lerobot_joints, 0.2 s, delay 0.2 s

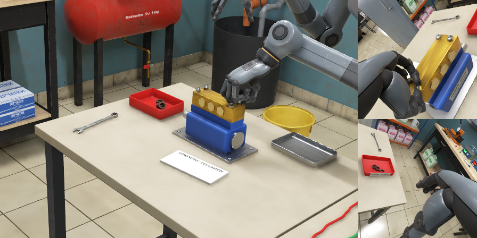R joints 9 10 -18 135 -2 -106 22, 481 -175 262, 0 0 -100, 100 0 0, 96, tips 17 -13 122, 29 106 123, 6 107 125, -18 107 121. L joints -3 49 -27 130 9 -80 63, 478 258 141, 0 -1 -100, -95 -30 0, 4, tips 17 -30 107, 25 -57 108, 6 -44 75, -13 -40 66. Torso joints 739. Base. Camera 633 1745 787, 0 -90 -43, -100 -3 5
{"right_j1.pos": 9.4, "right_j2.pos": 9.6, "right_j3.pos": -17.5, "right_j4.pos": 135.0, "right_j5.pos": -1.5, "right_j6.pos": -106.1, "right_j7.pos": 21.9, "right_grip.pos": 100, "right_thumb_x.pos": 16.9, "right_thumb_y.pos": -12.7, "right_thumb_z.pos": 121.9, "right_index_x.pos": 29.1, "right_index_y.pos": 106.0, "right_index_z.pos": 123.5, "right_middle_x.pos": 5.6, "right_middle_y.pos": 107.0, "right_middle_z.pos": 124.6, "right_ring_x.pos": -18.0, "right_ring_y.pos": 106.8, "right_ring_z.pos": 121.1, "left_j1.pos": -2.7, "left_j2.pos": 49.1, "left_j3.pos": -26.8, "left_j4.pos": 129.9, "left_j5.pos": 8.9, "left_j6.pos": -79.5, "left_j7.pos": 63.4, "left_grip.pos": 4, "left_thumb_x.pos": 17.3, "left_thumb_y.pos": -29.9, "left_thumb_z.pos": 107.5, "left_index_x.pos": 24.8, "left_index_y.pos": -56.7, "left_index_z.pos": 108.4, "left_middle_x.pos": 5.6, "left_middle_y.pos": -43.7, "left_middle_z.pos": 74.7, "left_ring_x.pos": -13.1, "left_ring_y.pos": -40.0, "left_ring_z.pos": 66.3, "t1.pos": 738.6, "forward.pos": 0.0, "left.pos": 0.0, "turn_left.pos": 0.0}

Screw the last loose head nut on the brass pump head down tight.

{"right_j1.pos": 9.5, "right_j2.pos": 9.6, "right_j3.pos": -17.4, "right_j4.pos": 134.8, "right_j5.pos": -1.4, "right_j6.pos": -106.0, "right_j7.pos": 21.8, "right_grip.pos": 100, "right_thumb_x.pos": 16.8, "right_thumb_y.pos": -12.7, "right_thumb_z.pos": 121.9, "right_index_x.pos": 29.1, "right_index_y.pos": 105.9, "right_index_z.pos": 123.5, "right_middle_x.pos": 5.6, "right_middle_y.pos": 107.0, "right_middle_z.pos": 124.6, "right_ring_x.pos": -18.0, "right_ring_y.pos": 106.8, "right_ring_z.pos": 121.1, "left_j1.pos": -2.7, "left_j2.pos": 67.2, "left_j3.pos": -21.9, "left_j4.pos": 128.3, "left_j5.pos": 45.0, "left_j6.pos": -51.5, "left_j7.pos": 21.1, "left_grip.pos": 0, "left_thumb_x.pos": 18.3, "left_thumb_y.pos": -36.5, "left_thumb_z.pos": 105.7, "left_index_x.pos": 24.8, "left_index_y.pos": -50.9, "left_index_z.pos": 105.5, "left_middle_x.pos": 5.6, "left_middle_y.pos": -43.7, "left_middle_z.pos": 70.5, "left_ring_x.pos": -13.1, "left_ring_y.pos": -40.6, "left_ring_z.pos": 62.8, "t1.pos": 738.6, "forward.pos": -0.1, "left.pos": 0.1, "turn_left.pos": 0.0}
